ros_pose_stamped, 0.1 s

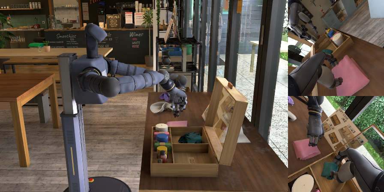R 562 -238 205, 1 0 -100, 87 50 1, 27, tips 15 26 124, 23 68 125, 6 67 125, -10 40 66, -22 40 59. L 572 -46 97, -1 -7 -100, 15 99 -7, 44, tips 15 -17 124, 24 -77 125, 6 -77 125, -10 -40 66, -22 -39 59. Base. Camera 470 -1740 743, -6 95 -30, 100 6 -2
right_pose: {position: {x: 0.5624, y: -0.2382, z: 0.2046}, orientation: {x: 0.500, y: 0.866, z: 0.002, w: 0.004}}
right_gripper: {position: 0.0267}
right_thumb: {thumb_x: 0.0149, thumb_y: 0.0259, thumb_z: 0.1241}
right_index: {index_x: 0.0235, index_y: 0.0678, index_z: 0.1251}
right_middle: {middle_x: 0.0062, middle_y: 0.0672, middle_z: 0.1253}
right_ring: {ring_x: -0.0100, ring_y: 0.0399, ring_z: 0.0663}
right_little: {little_x: -0.0217, little_y: 0.0395, little_z: 0.0593}
left_pose: {position: {x: 0.5723, y: -0.0463, z: 0.0965}, orientation: {x: -0.075, y: -0.997, z: 0.033, w: 0.000}}
left_gripper: {position: 0.0444}
left_thumb: {thumb_x: 0.0147, thumb_y: -0.0174, thumb_z: 0.1243}
left_index: {index_x: 0.0238, index_y: -0.0770, index_z: 0.1252}
left_middle: {middle_x: 0.0064, middle_y: -0.0767, middle_z: 0.1254}
left_ring: {ring_x: -0.0100, ring_y: -0.0400, ring_z: 0.0663}
left_little: {little_x: -0.0216, little_y: -0.0388, little_z: 0.0593}
base: {forward: 0.0000, left: 0.0000, turn_left: 0.000}

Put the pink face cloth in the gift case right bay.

right_pose: {position: {x: 0.5622, y: -0.2379, z: 0.2046}, orientation: {x: 0.500, y: 0.866, z: 0.002, w: 0.004}}
right_gripper: {position: 0.0266}
right_thumb: {thumb_x: 0.0149, thumb_y: 0.0260, thumb_z: 0.1241}
right_index: {index_x: 0.0238, index_y: 0.0677, index_z: 0.1252}
right_middle: {middle_x: 0.0061, middle_y: 0.0672, middle_z: 0.1253}
right_ring: {ring_x: -0.0100, ring_y: 0.0398, ring_z: 0.0663}
right_little: {little_x: -0.0215, little_y: 0.0395, little_z: 0.0594}
left_pose: {position: {x: 0.5755, y: -0.0266, z: 0.0856}, orientation: {x: -0.053, y: -0.996, z: 0.068, w: 0.001}}
left_gripper: {position: 0.0452}
left_thumb: {thumb_x: 0.0148, thumb_y: -0.0168, thumb_z: 0.1243}
left_index: {index_x: 0.0238, index_y: -0.0773, index_z: 0.1252}
left_middle: {middle_x: 0.0064, middle_y: -0.0769, middle_z: 0.1254}
left_ring: {ring_x: -0.0100, ring_y: -0.0400, ring_z: 0.0668}
left_little: {little_x: -0.0211, little_y: -0.0390, little_z: 0.0590}
